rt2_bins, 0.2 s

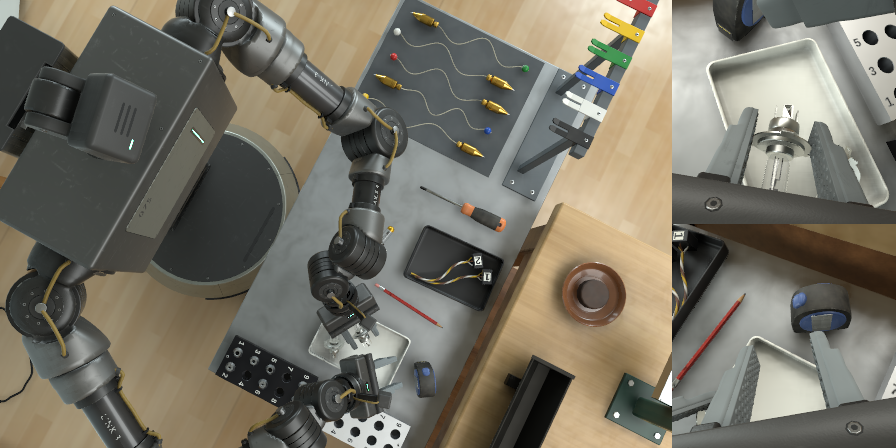R 633 -128 118, 53 45 -72, 65 -76 0, 41. L 551 -93 72, 59 -35 -73, -50 -86 1, 41. Base. Camera 438 -36 1436, -3 9 -100, 88 48 1

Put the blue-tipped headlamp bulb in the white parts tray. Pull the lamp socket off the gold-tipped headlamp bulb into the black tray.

0 125 99 128 128 128 128 160 132 125 109 128 128 130 194 128 128 128
